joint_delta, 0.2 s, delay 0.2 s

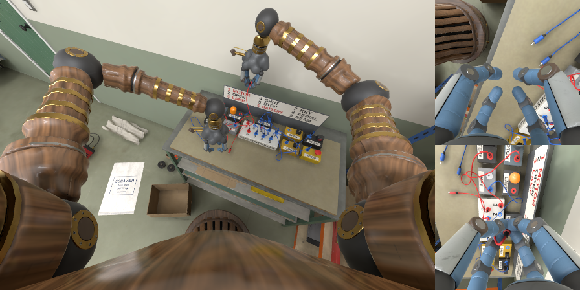R joints 35 76 -76 87 72 -98 112, 795 -169 370, 9 3 -100, 44 -90 1, 6, tips 0 -11 179, 10 1 178, 2 15 180, -16 -2 180. L joints 24 89 -116 116 77 -67 -40, 518 9 190, -1 0 -100, 70 71 -1, 34, tips 0 27 179, 26 0 179, 0 -27 179, -26 0 179. Torso joints 572. Base. Head 0 60. Camera 106 -1 919, 50 0 -87, 0 -100 0

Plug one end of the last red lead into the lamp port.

R466452452409441581480494t500521486i470500478m498465475r536502475 L500500500501500500501499i500500500m500500500r499500500 B500500500 E501500
